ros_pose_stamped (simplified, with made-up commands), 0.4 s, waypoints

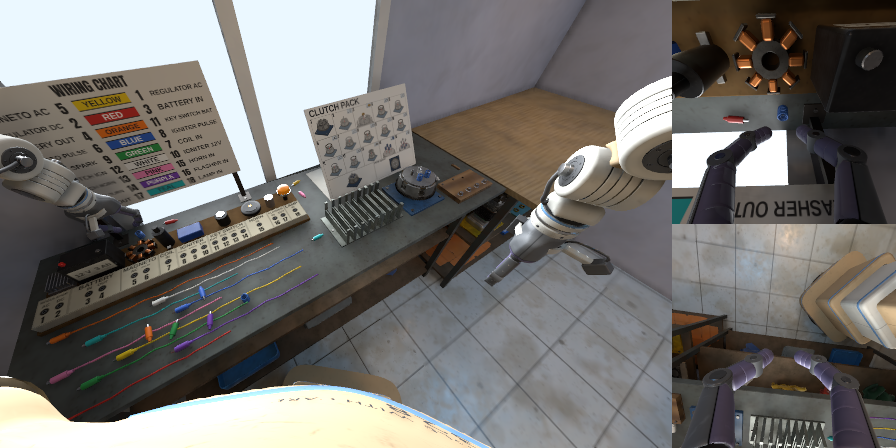R 360 -280 950, -1 0 -100, -71 71 0, 24, tips 0 -21 146, 0 20 147. L 418 657 871, 28 23 -93, -64 77 0, 27, tips 0 22 146, 0 -22 147. Base. Head 8 49. Camera 99 12 1356, 64 9 -76, 14 -99 0
right_pose: {position: {x: 0.3599, y: -0.2802, z: 0.9500}, orientation: {x: 0.382, y: -0.924, z: 0.000, w: 0.003}}
right_gripper: {position: 0.0238}
right_thumb: {thumb_x: 0.0000, thumb_y: -0.0206, thumb_z: 0.1460}
right_index: {index_x: 0.0000, index_y: 0.0198, index_z: 0.1467}
left_pose: {position: {x: 0.4184, y: 0.6566, z: 0.8708}, orientation: {x: -0.333, y: 0.926, z: 0.060, w: 0.171}}
left_gripper: {position: 0.0275}
left_thumb: {thumb_x: 0.0000, thumb_y: 0.0225, thumb_z: 0.1458}
left_index: {index_x: 0.0000, index_y: -0.0216, index_z: 0.1465}
base: {forward: 0.0000, left: 0.0000, turn_left: 0.000}
head: {pan: 0.139, tilt: 0.860}

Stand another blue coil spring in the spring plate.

right_pose: {position: {x: 0.3598, y: -0.2802, z: 0.9499}, orientation: {x: 0.382, y: -0.924, z: 0.000, w: 0.003}}
right_gripper: {position: 0.0236}
right_index: {index_x: 0.0000, index_y: 0.0196, index_z: 0.1467}
left_pose: {position: {x: 0.4308, y: 0.6649, z: 0.8330}, orientation: {x: -0.328, y: 0.927, z: 0.063, w: 0.170}}
left_gripper: {position: 0.0279}
left_thumb: {thumb_x: 0.0000, thumb_y: 0.0227, thumb_z: 0.1458}
left_index: {index_x: 0.0000, index_y: -0.0221, index_z: 0.1464}
base: {forward: 0.0001, left: 0.0002, turn_left: 0.000}
